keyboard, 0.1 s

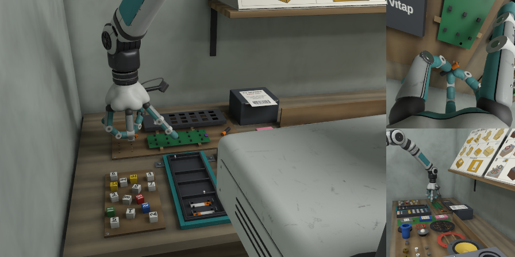R -159 430 791, 0 100 1, -41 1 -91, 8, tips 0 -11 132, 107 -35 134, 7 10 133, -7 11 133, -105 -34 136. Base. Camera 1289, 0 46 89, 100 0 0

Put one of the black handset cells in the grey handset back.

> d12 s17 e10 x4
